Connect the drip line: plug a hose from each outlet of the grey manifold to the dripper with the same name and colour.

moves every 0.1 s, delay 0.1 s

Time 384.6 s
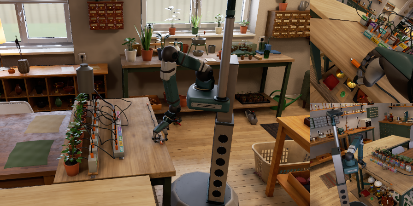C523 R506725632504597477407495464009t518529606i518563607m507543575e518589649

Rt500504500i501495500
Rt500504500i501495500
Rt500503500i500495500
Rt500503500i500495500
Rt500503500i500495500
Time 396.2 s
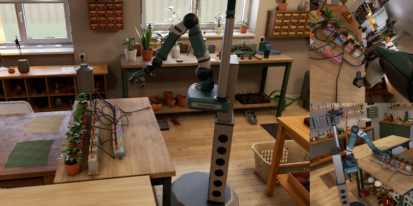C523 R466666732486597520402483514018t517524606i517570608m506544574e553549704

R527528554493521500500
R523538548494519500500
R517550536494515500500
R511558523495511500500
R506560512495508500500
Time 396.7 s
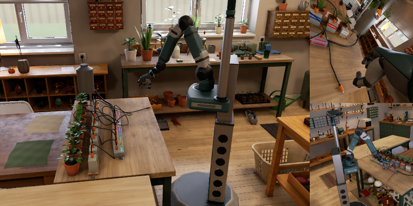C523 R478685756492599507416490553018t517524606i517570608m506544574e539559721

R503556506496506500500
R502549503497505500500
R502543503497504501500
R501536502497504501500
R501529502498503500500
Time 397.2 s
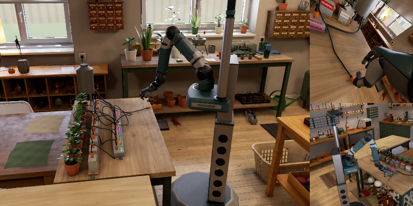C523 R479711759492600501421494562018t517524606i517570608m506544574e524576733

R501521501498502500500
R501516500
hold
R500503501
hold
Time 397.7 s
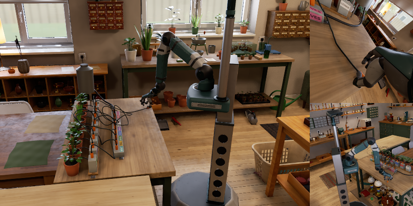C523 R479720759492600498423495564018t517524606i517570608m506544574e520582736

hold
R501507500500501500500t501504500i501495500
R502514499499501500500
R501513500t501504500i501495500
R500507500i500495500
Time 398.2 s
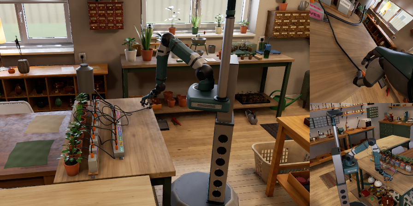C523 R480724759493600498424496565013t517527606i518566608m506544574e518586737

R500503500t500502500i500495500
Rt500502500i500495500
Rt500503500i501495500
Rt500503500i501495500
Rt500504500i501495500
